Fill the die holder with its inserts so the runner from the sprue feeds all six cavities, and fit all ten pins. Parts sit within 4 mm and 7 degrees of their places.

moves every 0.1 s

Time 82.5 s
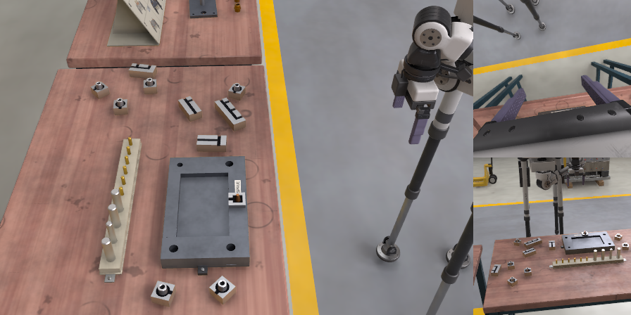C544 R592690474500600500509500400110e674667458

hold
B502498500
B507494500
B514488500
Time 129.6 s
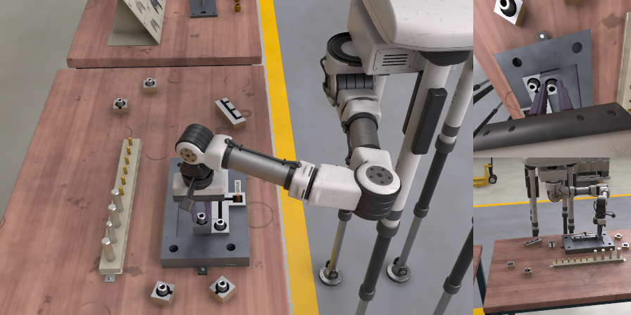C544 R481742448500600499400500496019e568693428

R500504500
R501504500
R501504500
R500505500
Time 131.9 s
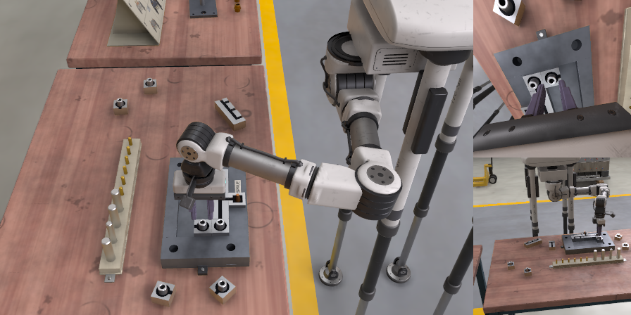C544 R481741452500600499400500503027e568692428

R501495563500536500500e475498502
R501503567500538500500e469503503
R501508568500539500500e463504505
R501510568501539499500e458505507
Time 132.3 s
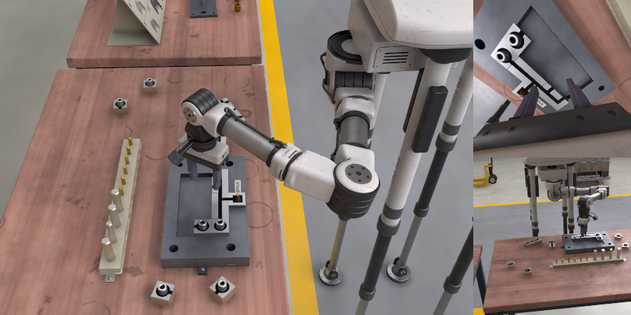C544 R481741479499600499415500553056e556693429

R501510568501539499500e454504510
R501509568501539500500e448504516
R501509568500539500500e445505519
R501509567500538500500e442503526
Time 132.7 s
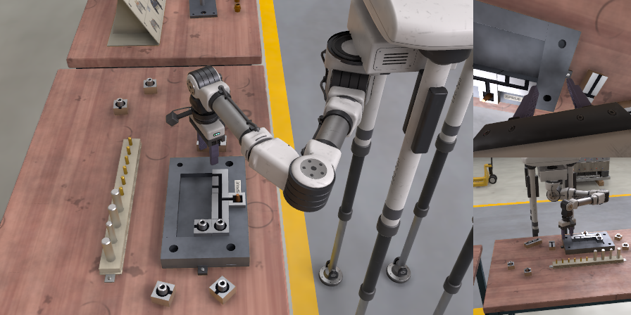C544 R481744507500600499457501590056e535694434

R501511560501533500500e448504527
R500512550501528500500
R500512534501520500500
R501512521501512500500
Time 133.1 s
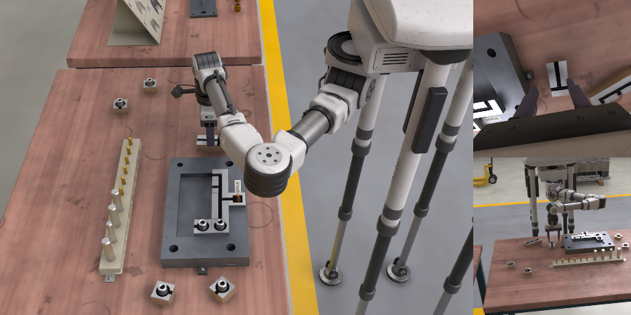C544 R481749528500600499497501600056e516696445

R500508509500505500500
R500503503
hold
hold
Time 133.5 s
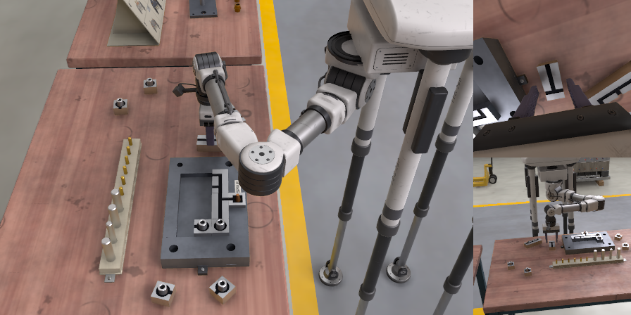C544 R481751530500600499501501600056e514697446

hold
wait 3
R500508499
R500515499501500500500
R500516500
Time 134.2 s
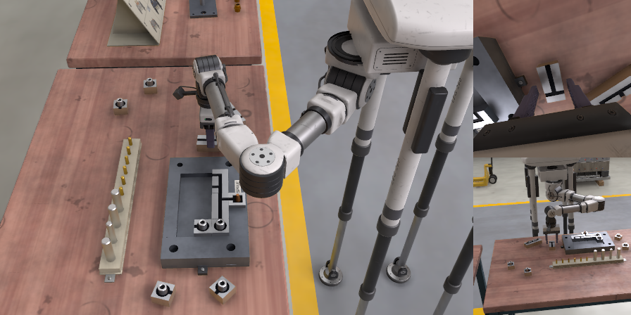C544 R481754530500600500501500600056e515699446

R500512500500500500460
R500507500500500501460
R500504500500500501460
R500501500500500500500
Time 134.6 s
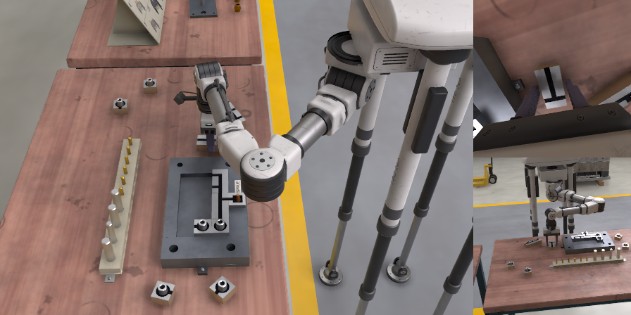C544 R481758530499600500501500600045e515701446

R500500500500500500460
R500500500500500500490
R500500500500500500490
R500500500500500500490
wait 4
R500488500
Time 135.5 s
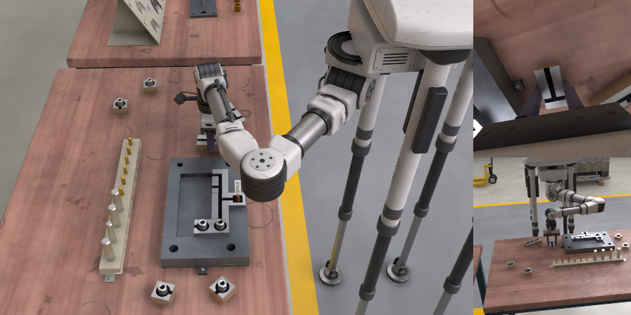C544 R481758530499600500501500600041e515701446

R500475499500498500500e500485499
R499468492500485500500e505480495
R498468483500471500500
R497477477500460500500
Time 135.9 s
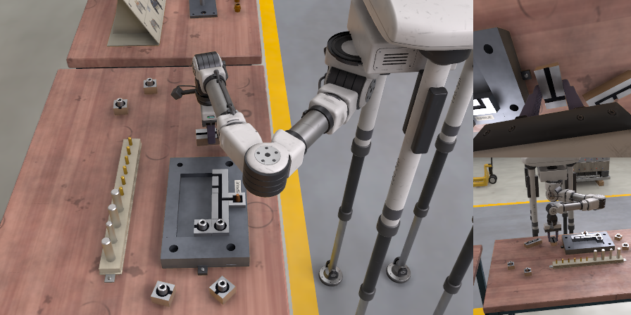C544 R481749528499600500487500599041e518696444

R496485475500456500500
R496492475500454499500e520495487
R496492475500453500500e521492487
R496492474499453500500e519491490
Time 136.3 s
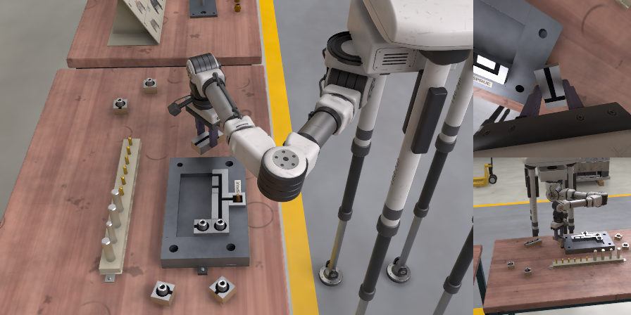C544 R479744517500600500425500567041e526693439

R496492474499453500500e520493489
R496492474500453500500e520492491
R496490475500453500500e520489491
R497492475500454500500e518493493
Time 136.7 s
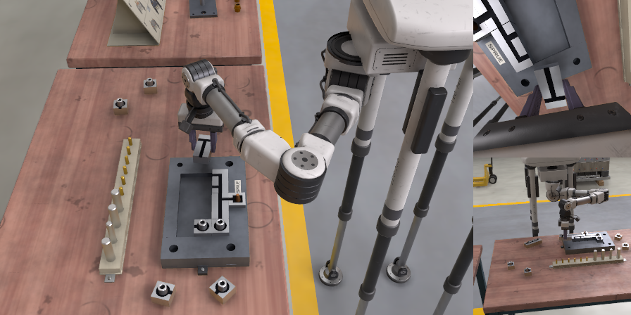C544 R478741506500600500400500505041e534690435

R496491475500454500500e518493493
R496491474500453500500e518491494
R496491474499453500500e518489494
R496492475499453500500e515490496
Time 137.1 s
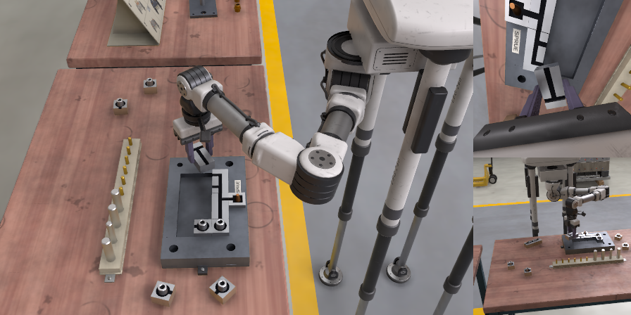C544 R476739496500600500414500449041e542687432

R495492475500453500500e514490497
R496493474500453500500e516491496
R497496475500454500500e515491497
R497501478500459500500e511496498
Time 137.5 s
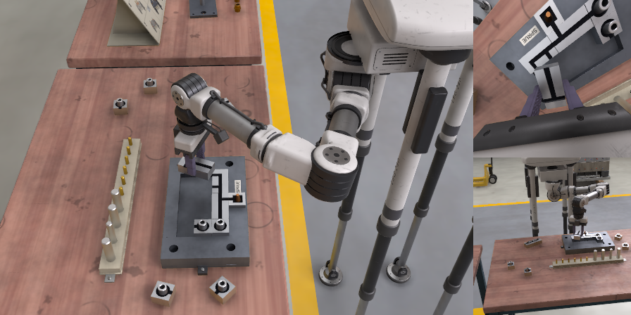C544 R475737486500600500464500407041e548684431

R497506482500467500500e509499498
R498512489500480500500e505505498
R499515495500491500500e501507499
R500510499e499505500
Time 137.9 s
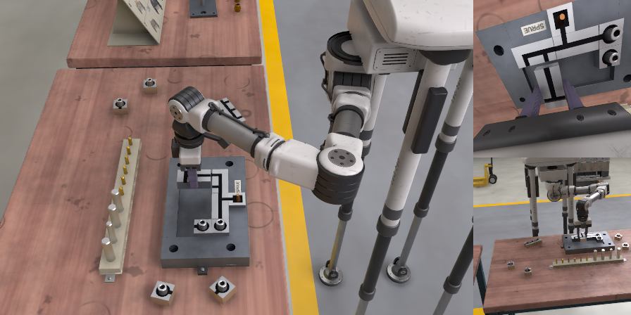C544 R474742479500600500504500400041e550685430

hold
hold
hold
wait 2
R500499500
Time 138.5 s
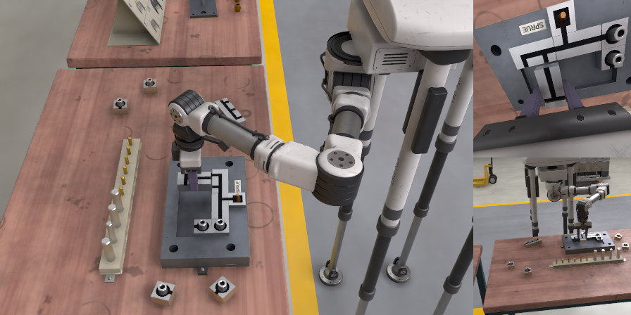C544 R474744479500600500504500400041e550686430

R500501500
R500503500
R501503500
R501503500
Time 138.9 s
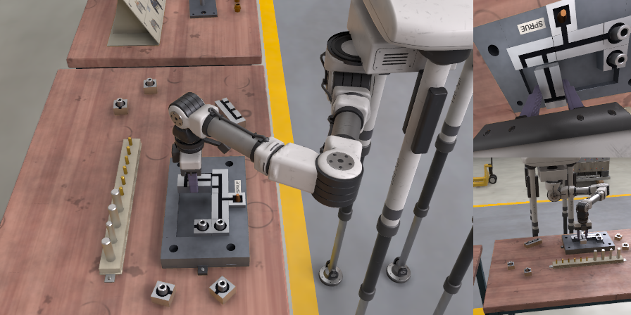C544 R474745479500600500504500400041e550687430

R502503500
R502503500
R501503500
R500503500
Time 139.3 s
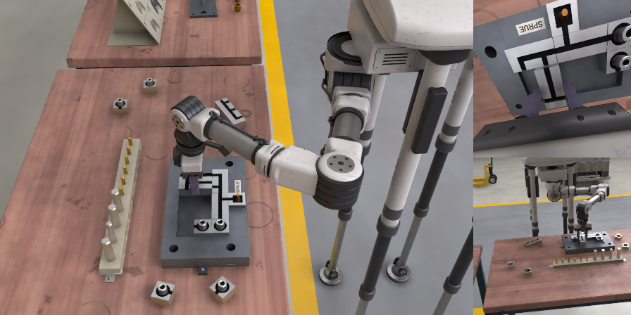C544 R474748479500600500504500400041e551688430

R500503500e500499500
R500503500e500499500
R500503500e500500500
R500504500e498502501
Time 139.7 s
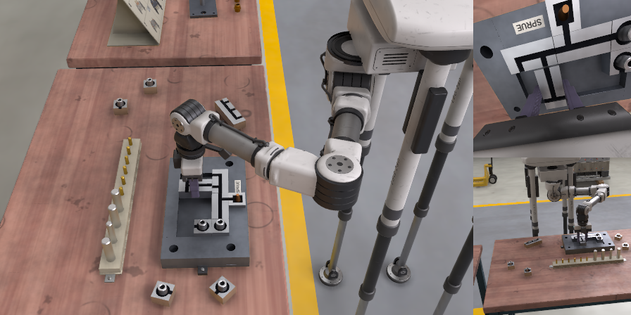C544 R474750479500600500504500400041e550689430

R499504500e499502500
R499503500e499502500
Re499502500
hold
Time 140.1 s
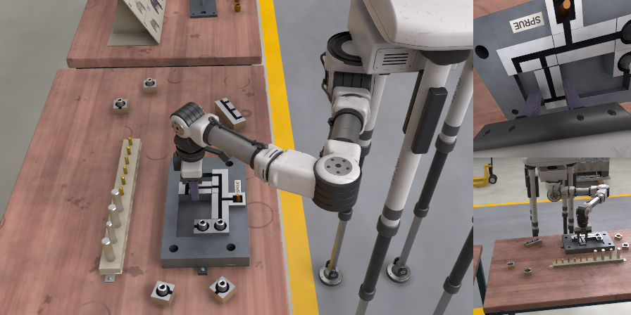C544 R474752479500600499504499400041e550690430

hold
hold
R500498501500500500510
R500500501500500500508
hold
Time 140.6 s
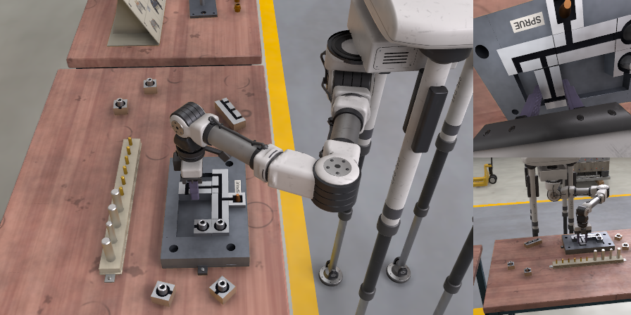C544 R474752479500600499504499400041e550690430

hold
hold
hold
hold
hold
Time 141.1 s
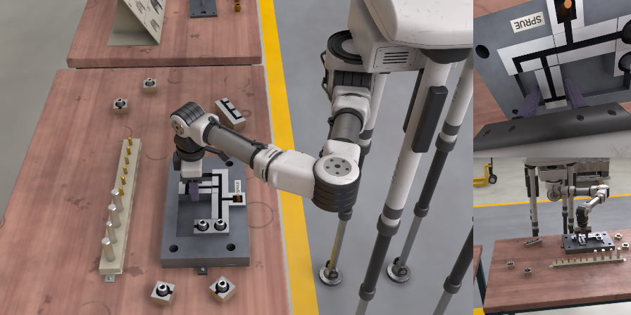C544 R474752479500600499504499400049e550690430

R500487500
R501475504500501500500e500486501
R506473524500509500500e491483504
R513481548500518500508e481488506
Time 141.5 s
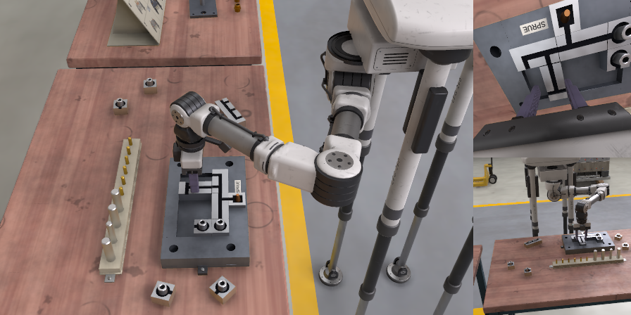C544 R475745483500600499500499400049e549686430

R516491564500524500500e468495510
R517500568500526500500e460498514
R517505569500526500500e453500519
R517506569501526500500e449501525
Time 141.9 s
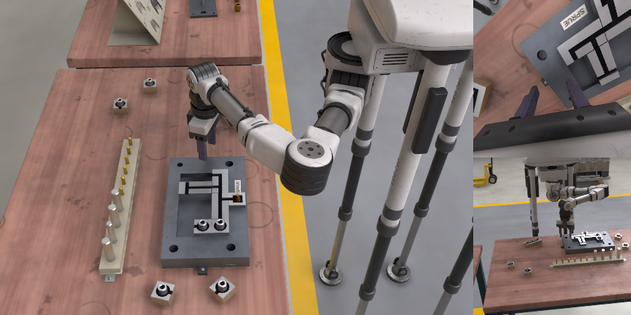C544 R481743510499600499465499406057e533684436

R517505569501526499500e445502531
R517506569501526499500e443502538
R516506569500526500500e442502545
R516506567500525500500e445502551
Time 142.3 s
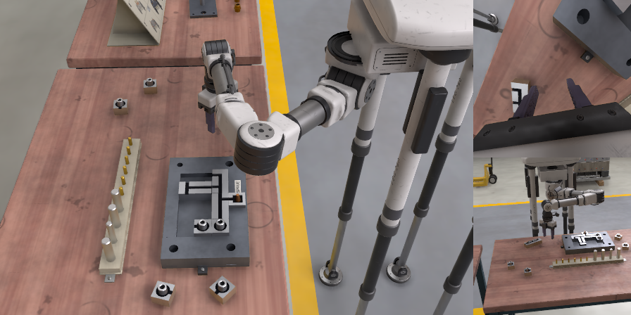C544 R487745535500600500437500423057e509684451

R515507561501523500500e454502550
R512509552501520500500
R508512537501514500500
R505512522501508500500
